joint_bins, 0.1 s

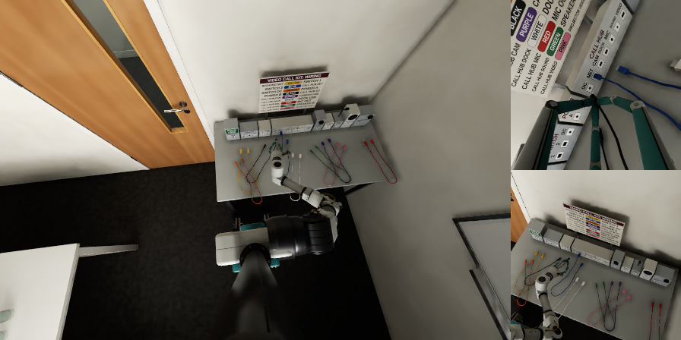R joints 16 36 -56 90 -35 -52 -87, 658 -243 73, 87 -17 -45, -44 9 -89, 6, tips 0 -8 199, 8 4 199, -9 4 199. Torso joints 484. Base. Camera 31 -14 1203, 36 -4 -93, -13 -99 0

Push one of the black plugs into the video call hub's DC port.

131 129 128 118 124 144 132 0 128 128 128 128 128 128 128 128 128 128 128 128 128
